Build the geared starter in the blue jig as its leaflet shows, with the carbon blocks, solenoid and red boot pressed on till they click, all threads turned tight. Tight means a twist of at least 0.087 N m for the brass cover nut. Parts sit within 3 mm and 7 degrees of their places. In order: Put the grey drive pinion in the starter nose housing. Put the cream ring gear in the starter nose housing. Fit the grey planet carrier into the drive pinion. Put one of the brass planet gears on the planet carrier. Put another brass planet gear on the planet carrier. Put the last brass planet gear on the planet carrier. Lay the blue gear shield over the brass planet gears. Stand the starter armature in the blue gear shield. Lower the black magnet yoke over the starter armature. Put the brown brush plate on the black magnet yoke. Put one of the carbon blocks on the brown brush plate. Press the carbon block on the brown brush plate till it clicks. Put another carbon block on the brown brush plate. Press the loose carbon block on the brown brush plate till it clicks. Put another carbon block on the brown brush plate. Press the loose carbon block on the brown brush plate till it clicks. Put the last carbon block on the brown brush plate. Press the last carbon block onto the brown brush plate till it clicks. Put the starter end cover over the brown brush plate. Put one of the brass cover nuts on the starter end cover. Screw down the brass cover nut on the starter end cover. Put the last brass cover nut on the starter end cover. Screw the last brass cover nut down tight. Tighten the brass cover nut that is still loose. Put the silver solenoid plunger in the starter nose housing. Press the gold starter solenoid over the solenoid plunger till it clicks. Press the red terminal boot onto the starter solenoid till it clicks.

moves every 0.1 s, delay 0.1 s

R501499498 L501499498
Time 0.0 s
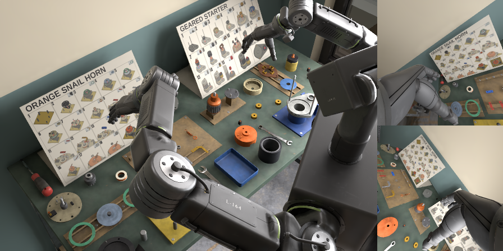C548 R556706514500600500408500540080t513490603i518589604m503590605r489590602l476588586e644695494 L464701436500600500591500460081t513510603i518411604m503410605r489410602l476412586e490648350

B500499496
B500495487
B501489474
B501483461
R502501503 B501479450
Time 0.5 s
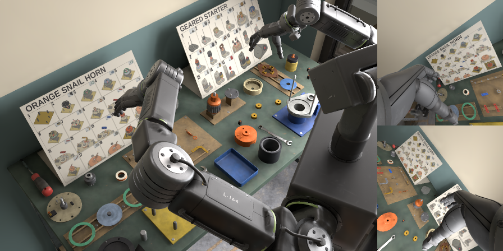C548 R567706519500600500412500547080t513490603i518589604m503590605r489590602l476588586e654695494 L469701448500600500588500453081t513510603i518411604m503410605r489410602l476412586e490648362

B501476441
B500472433
B500470428
L501499498 B500469425
B500469424
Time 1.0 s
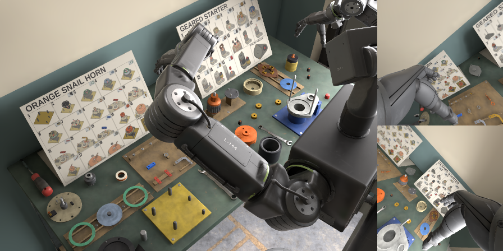C548 R606707534500600500424500565080t513490603i518589604m503590605r489590602l476588586e680695491 L495701487500600500576500435081t513510603i518411604m503410605r489410602l476412586e494648393

B500470426
B501472431
B501474438
B501478446
B501482457
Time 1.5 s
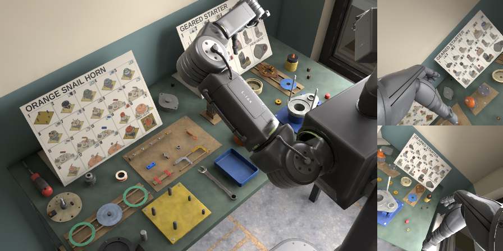C548 R656707540500600500445500583080t513490603i518589604m503590605r489590602l476588586e719695475 L536701524500600500555500416081t513510603i518411604m503410605r489410602l476412586e511648438

B501487469
B500493482
hold
hold
hold
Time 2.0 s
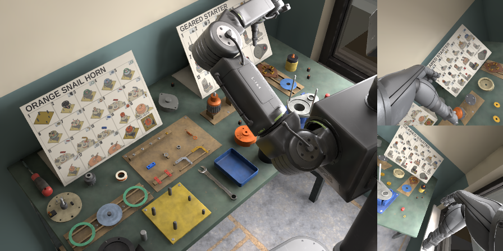C548 R666706538500600500450500587080t513490603i518589604m503590605r489590602l476588586e726695471 L546701531500600500550500413081t513510603i518411604m503410605r489410602l476412586e516648446

hold
hold
hold
hold
hold
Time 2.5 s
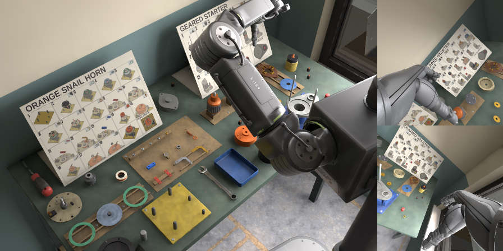C548 R667707539500600500450500587080t513490603i518589604m503590605r489590602l476588586e726695471 L546701531500600500550500413081t513510603i518411604m503410605r489410602l476412586e517648446

hold
hold
hold
hold
hold
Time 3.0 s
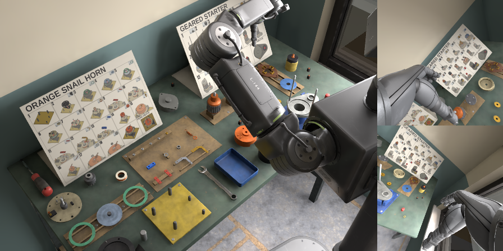C548 R667707539500600500450500587080t513490603i518589604m503590605r489590602l476588586e726695471 L546701531500600500550500413081t513510603i518411604m503410605r489410602l476412586e517648446

R498500498500500501500
R497502499
R495504500499500503500e499506502
R493505500499499504500e498509503
R490507501498499505500e498512504
R487508501498499506500e496513507
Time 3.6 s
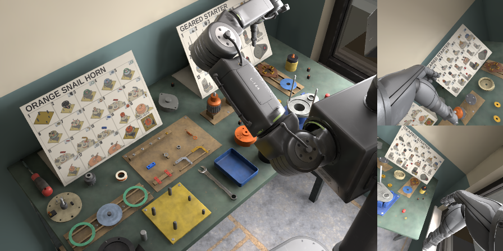C548 R665708539496600499450499586080t513490603i518589604m503590605r489590602l476588586e725697471 L546701531500600500550500413081t513510603i518411604m503410605r489410602l476412586e516648446

R484510501498499508500e494516508
R481510502498498509500e494516508
R477511502497497510500e492516511
R473512502497496510500e491516513
R468511501497495510500e489519515
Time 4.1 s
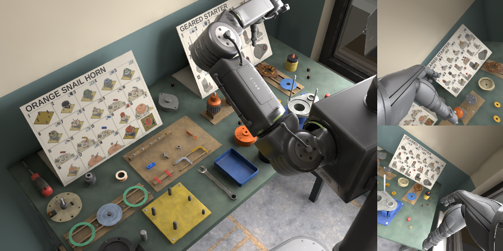C548 R657713540485599494448497585080t513490603i518589604m503590605r489590602l476588586e722704475 L546701531500600500550500413081t513510603i518411604m503410605r489410602l476412586e516648446

R463510501497495511500e486520518
R458509500497494511500e484519521
R454508499497493511500e482518523
R451506497497491510500e480514526
R447503496498490510500e479512527
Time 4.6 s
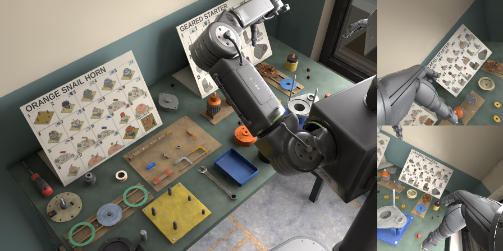C548 R642717541472595488442494581080t513490603i518589604m503590605r489590602l476588586e717710482 L546701531500600500550500413081t513510603i518411604m503410605r489410602l476412586e516648446

R445501494498489509500e477510529
R443498491499488508500e474507531
R442496488499488507500e473503532
R443495486500488505500e473497532
R445495484501488503500e473492532
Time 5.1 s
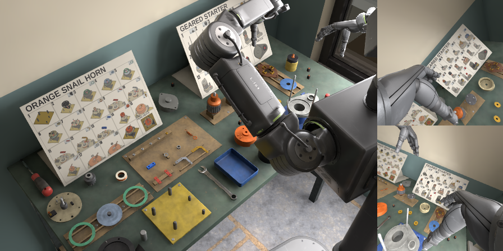C548 R618718538464591479430489571080t513490603i518589604m503590605r489590602l476588586e707713495 L546701531500600500550500413081t513510603i518411604m503410605r489410602l476412586e517648446

R448495483502488502500e474486531
R452495483503488500500e475480530
R457496483503489498500e477475528
R463497484504491496500e478471525
R469499486505492495500e480467522
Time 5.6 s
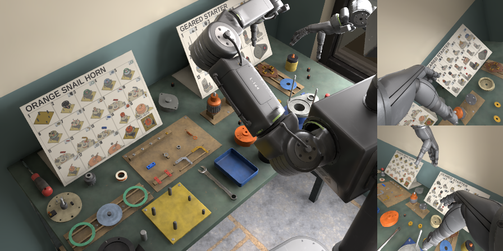C548 R595716531469592475418487556080t513490603i518589604m503590605r489590602l476588586e694705510 L546701531500600500550500413081t513510603i518411604m503410605r489410602l476412586e517648446

R475501489506494494500e484464518
R482502493506495493500e485463515
R488502497507497492500e489464511
R493503501507498492500e490463509
R498503504507500491500e492462505 Le500501501
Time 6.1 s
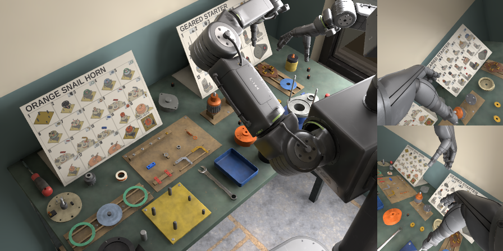C548 R586717528480596481413492548080t513490603i518589604m503590605r489590602l476588586e689689516 L546701531500600500550500413081t513510603i518411604m503410605r489410602l476412586e517648446

R503503507507501491500e496463502
R507502510507503492500e498464499
R510501512507504493500e499468497
R512500513506504493500e500471496
R514499514505504494500e499473495
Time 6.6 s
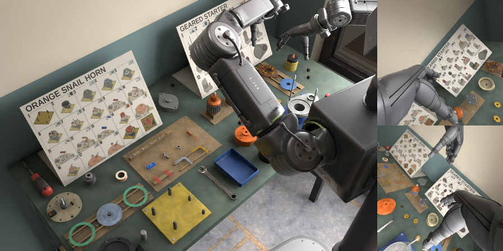C548 R588719532490599490413496550080t513490603i518589604m503590605r489590602l476588586e688677516 L546701531500600500550500413081t513510603i518411604m503410605r489410602l476412586e517648446

R514498514505505494500e502475494
R514498513505505495500e501479494
R513498511504504496500e501481494
R511498509503503497500e501485495
R509497507503503497500e500489497
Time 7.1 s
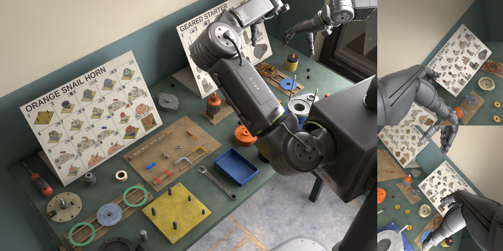C548 R595719539498600498417499556080t513490603i518589604m503590605r489590602l476588586e689666513 L546701531500600500550500413081t513510603i518411604m503410605r489410602l476412586e517648446

R506498504e500493498
R504498502
hold
hold
hold
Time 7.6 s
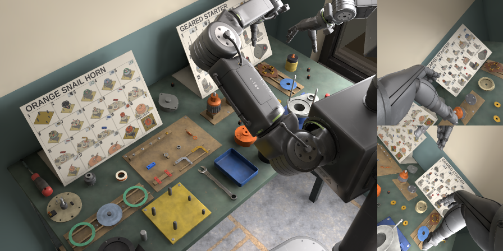C548 R597718541500600500418500557080t513490603i518589604m503590605r489590602l476588586e690664512 L546701531500600500550500413081t513510603i518411604m503410605r489410602l476412586e517648446

hold
hold
R499499497
hold
R499499497
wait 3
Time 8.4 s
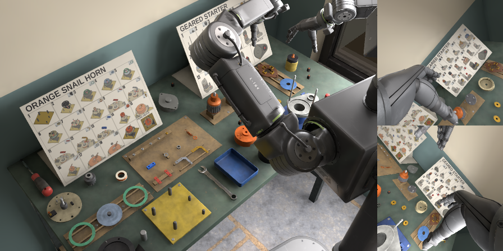C548 R597718541500600500418500557080t513490603i518589604m503590605r489590602l476588586e690664512 L546701531500600500550500413081t513510603i518411604m503410605r489410602l476412586e517648446

R500497498 L499497498
R500491498e498491501 L499492498e500494501
R500484498e498483501 L500484498e500486501
R499476498e498476501 L500476498e501478501
R499470498e498474501 L500470498e501475501
R500468498e498473500 L500468498e501474501
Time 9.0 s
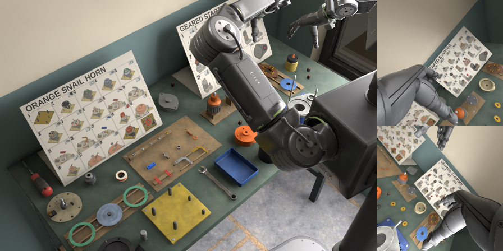C548 R597711541500600500418500557080t513490603i518589604m503590605r489590602l476588586e690657512 L546694531500600500550500413081t513510603i518411604m503410605r489410602l476412586e517642446

R500470498e499473501 L500470498e501474501
R500471499e498473501 L499471498e501474501
R500474499e498474501 L499474499e500475501
R500473499e498473501 L499473499e500475501
R499473498e498473501 L500474498e500475501
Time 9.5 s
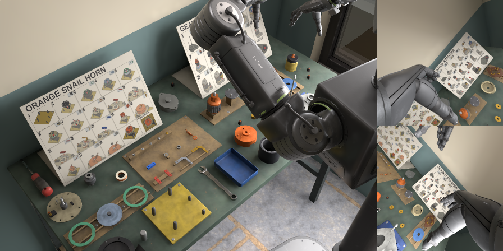C548 R597700541500600500418500557080t513490603i518589604m503590605r489590602l476588586e690648512 L546683531500600500550500413081t513510603i518411604m503410605r489410602l476412586e517632446

R499472498e498473501 L500472498e500474501
R499473498e498473501 L500473498e500474501
R500472498e498473501 L500472498e500474501
R500473498e498473501 L499473498e500474501
R500476498e498474501 L499476498e500475502
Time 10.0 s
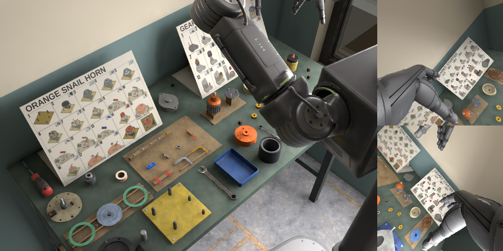C548 R597687541500600500418500557080t513490603i518589604m503590605r489590602l476588586e690634512 L546670531500600500550500413081t513510603i518411604m503410605r489410602l476412586e517619446

R500483498e498478502 L499483498e500480502
L500491498
hold
hold
hold
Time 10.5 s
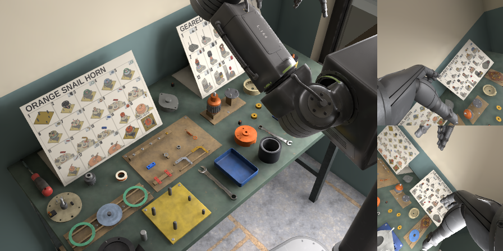C548 R597683541500600500418500557080t513490603i518589604m503590605r489590602l476588586e690629512 L546666531500600500550500413081t513510603i518411604m503410605r489410602l476412586e517613446

L500499498500500499500
R499498498 L502500496500498495500
L507502494500496489500e497501498
L513504492500493480500e494501496
L519505490499489471500e492501493
L525503488498484462500e489502491
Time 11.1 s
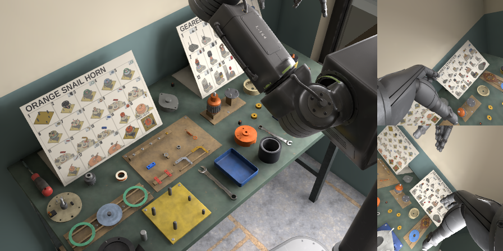C548 R597683541500600500418500557080t513490603i518589604m503590605r489590602l476588586e690629512 L549667530511599500553494415081t513510603i518411604m503410605r489410602l476412586e515613445

L530498487497479453500e486503488
L533490487495473445500e484503485
L532479489492466437500e482504483
L527468493488460431500e480505480
L517458498484454425500e479506478
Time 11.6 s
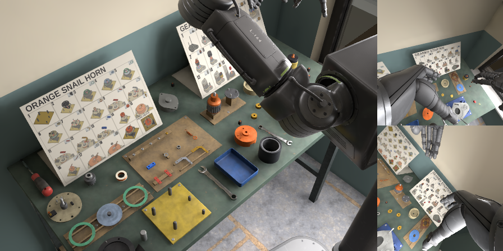C548 R597683541500600500418500557080t513490603i518589604m503590605r489590602l476588586e690629512 L564665526571570510558450436081t513510603i518411604m503410605r489410602l476412586e510614439

L502451504479449419500e478508476
L483448510475446415500e477510474
L462451514471443412500e477511472
L441461514467441410500e478512471
L425478510464440408500e479513470
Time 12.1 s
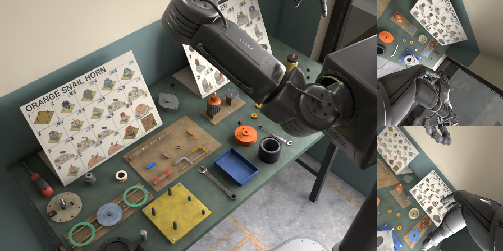C548 R597683541500600500418500557080t513490603i518589604m503590605r489590602l476588586e690629512 L561640531563477574479403488081t513510603i518411604m503410605r489410602l476412586e499616426

L414497502463441407500e480514469
L411517492463441409500e482514469
L415535480464442412500e484514470
L426550468464443417500
L440559457465445422500
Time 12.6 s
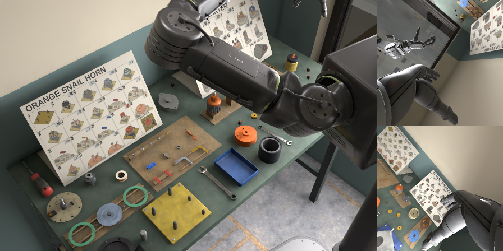C548 R597683541500600500418500557080t513490603i518589604m503590605r489590602l476588586e690628512 L522645531460514591409486462081t513510603i518411604m503410605r489410602l476412586e492622412

L456561449467448429500
L472559445468451436500
L485553444470455445500e495508480
L496546447472461453500e497505483
L503537452475467461500
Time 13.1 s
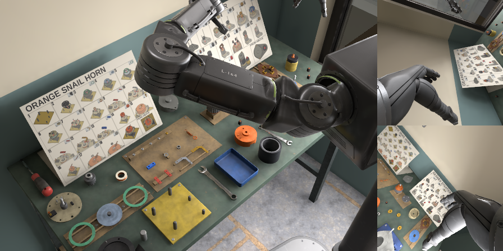C548 R597683541500600500418500557080t513490603i518589604m503590605r489590602l476588586e690628512 L507670510463585538462523410081t513510603i518411604m503410605r489410602l476412586e489627403

L507527460479473469500
L508519468483480478500
L506512478489487486500
L504506488494494492500
hold
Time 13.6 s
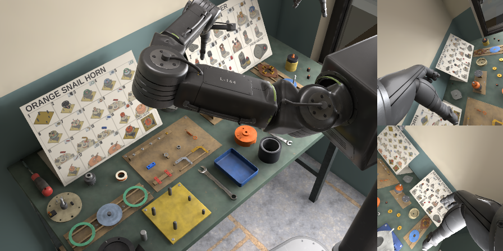C548 R597683541500600500418500557080t513490603i518589604m503590605r489590602l476588586e689629512 L510683492498600502507502400081t513510603i518411604m503410605r489410602l476412586e488629397

L501500498499499499500
hold
hold
hold
hold
hold
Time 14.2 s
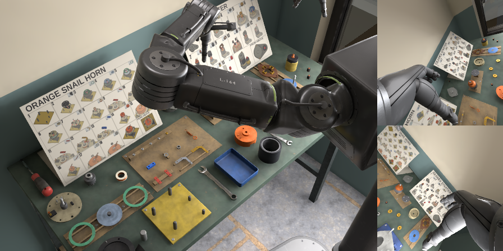C548 R597683541500600500418500557080t513490603i518589604m503590605r489590602l476588586e689629512 L510683492500600500509500400081t513510603i518411604m503410605r489410602l476412586e488629397

L501498498
hold
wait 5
R501501499 L501501499
R501506499e499506501 L501506498e500505502
R501513499e499514501 L501513498e500512502
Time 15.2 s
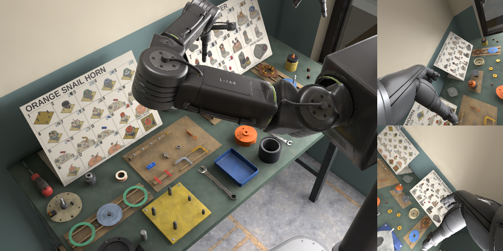C548 R597683541500600500418500557080t513490603i518589604m503590605r489590602l476588586e689629512 L510683492500600500509500400081t513510603i518411604m503410605r489410602l476412586e488629397

R501521499e498520501 L500521499e500519502
R500527499e498525501 L500528499e500524502
R500529499e498527501 L501529499e500527502
R500529499e498528501 L501529499e500528502
R501527498e499527501 L501527499e500528502
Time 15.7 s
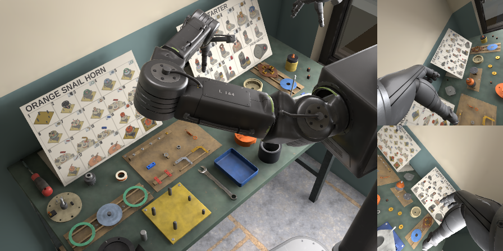C548 R597695541500600500418500557080t513490603i518589604m503590605r489590602l476588586e689639512 L510695491500600500509500400081t513510603i518411604m503410605r489410602l476412586e488639397

R501526498e499526501 L501526499e500527502
R501525499e499526501 L501525499e500526502
R501525499e498526501 L501525499e500525501
R501524499e499525501 L500524499e500525501
R501522499e499523500 L500522499e500524501
